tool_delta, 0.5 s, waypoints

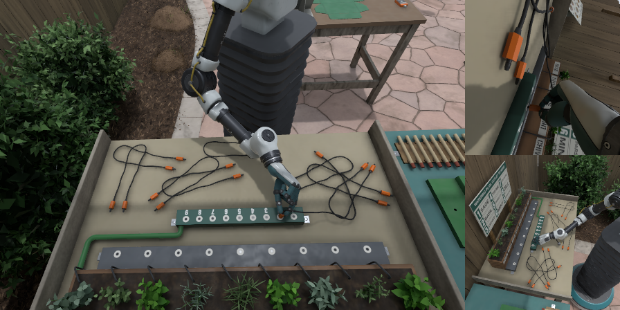R 117 694 268, -29 40 -87, 93 -10 -36, 0, tips 10 45 122, 15 62 125, 7 45 63, -10 43 56, -22 42 51. Base. Camera 758, -4 83 56, 100 4 0

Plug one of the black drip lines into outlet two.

R505492505502502499501t507508497i502487496m500500501r500500500l501499501 B500500500
